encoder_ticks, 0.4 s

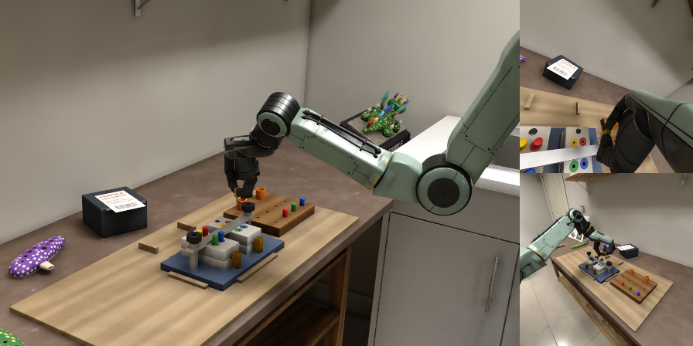R joints -36 18 96 -32 -85 46, 618 263 935, 8 -3 -100, 96 -27 9, 0, tips 22 41 128, 25 67 131, 8 54 76, -14 52 67. Torso joints 713. Base. Camera -459 1140 1477, 71 -62 -33, -64 -76 5
1642,2249,3138,1686,1077,2569,0,22,41,128,25,67,131,8,54,76,-14,52,67,713,0,0,2048

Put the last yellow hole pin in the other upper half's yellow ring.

1615,2254,3061,1694,1156,2588,0,23,48,125,26,59,126,8,53,76,-14,52,67,713,0,0,2048
